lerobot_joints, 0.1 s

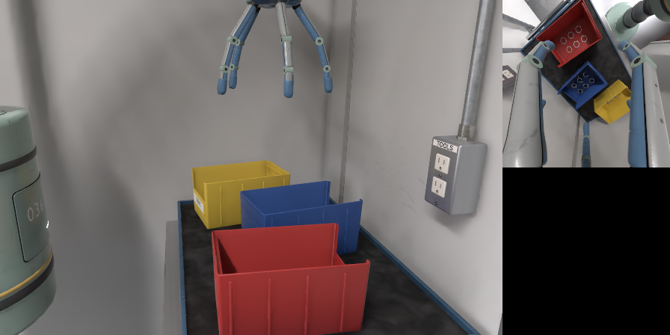R joints -2 14 -1 12 1 30 -88, 553 30 1334, 0 0 -100, -2 100 0, 182, tips 0 -100 192, 95 -31 192, 59 81 192, -59 81 192, -95 -31 192. Torso joints 412. Camera 379 -672 1390, 18 94 -28, 98 -19 0
{"j1.pos": -2.0, "j2.pos": 13.7, "j3.pos": -0.9, "j4.pos": 12.4, "j5.pos": 1.3, "j6.pos": 29.7, "j7.pos": -87.7, "grip.pos": 100, "thumb_x.pos": 0.0, "thumb_y.pos": -100.1, "thumb_z.pos": 191.5, "index_x.pos": 95.1, "index_y.pos": -30.9, "index_z.pos": 191.6, "middle_x.pos": 58.7, "middle_y.pos": 80.8, "middle_z.pos": 191.6, "ring_x.pos": -58.7, "ring_y.pos": 80.8, "ring_z.pos": 191.6, "little_x.pos": -95.0, "little_y.pos": -30.9, "little_z.pos": 191.6, "t1.pos": 412.4}

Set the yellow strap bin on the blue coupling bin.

{"j1.pos": -4.9, "j2.pos": 14.0, "j3.pos": -2.2, "j4.pos": 13.6, "j5.pos": 3.3, "j6.pos": 27.8, "j7.pos": -84.5, "grip.pos": 100, "thumb_x.pos": 0.0, "thumb_y.pos": -100.1, "thumb_z.pos": 191.5, "index_x.pos": 95.0, "index_y.pos": -30.9, "index_z.pos": 191.6, "middle_x.pos": 58.7, "middle_y.pos": 80.8, "middle_z.pos": 191.6, "ring_x.pos": -58.7, "ring_y.pos": 80.8, "ring_z.pos": 191.6, "little_x.pos": -95.0, "little_y.pos": -30.9, "little_z.pos": 191.6, "t1.pos": 412.4}
